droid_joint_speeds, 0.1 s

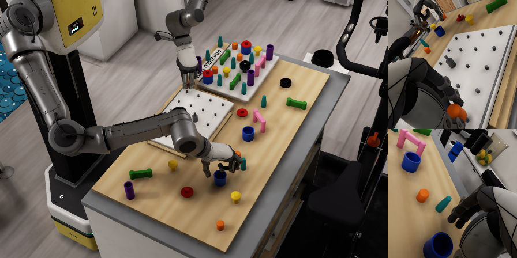R joints 46 35 -43 82 57 -58 -4, 744 -160 897, 0 0 -100, 71 71 0, 63, tips 12 11 134, 26 90 135, 7 90 135, -11 43 71. L joints 61 66 -85 129 -144 45 -122, 437 145 904, -1 -3 -100, -77 64 -1, 15, tips 15 -31 135, 27 -62 136, 6 -63 135, -12 -46 60. Torso joints 803. Base. Camera 1244 -1077 2190, -37 58 -72, 87 50 -5

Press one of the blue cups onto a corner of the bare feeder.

[0.00, 0.00, 0.00, 0.00, 0.00, 0.00, 0.00, 0.39, 0.000, 0.000, 0.000, 0.000, 0.000, 0.000, 0.000, 0.000, 0.000, 0.000, 0.000, 0.000, 0.00, 0.02, -0.02, -0.03, 0.00, -0.05, -0.02, 0.99, 0.000, 0.000, 0.000, 0.000, 0.000, 0.000, 0.000, 0.000, 0.000, 0.000, 0.000, 0.000, -0.001, 0.000, 0.000, 0.00]
